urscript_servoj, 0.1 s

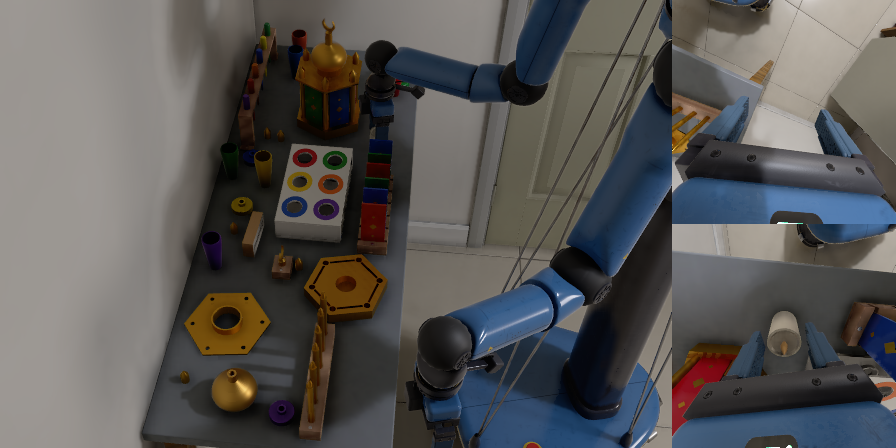R joints 35 2 87 0 -90 -35, 383 -426 56, 0 0 -100, 0 100 0, 58. L joints 29 16 96 0 -112 -29, 470 432 203, 0 0 -100, 0 100 0, 94. Torso joints 815. Base. Camera 724 1082 1404, -11 -67 -73, -99 16 0
servoj([0.6072, 0.0398, 1.5251, -0.0025, -1.5644, -0.6079]) # right
rq_move(98) # right
servoj([0.5065, 0.2853, 1.6699, -0.0001, -1.9555, -0.5066]) # left
rq_move(0) # left
set_torso([0.815])
set_base([0.000, 0.000, 0.0000])

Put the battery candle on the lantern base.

servoj([0.6081, 0.0384, 1.5257, -0.0025, -1.5638, -0.6088]) # right
rq_move(206) # right
set_base([0.000, 0.000, 0.0001])
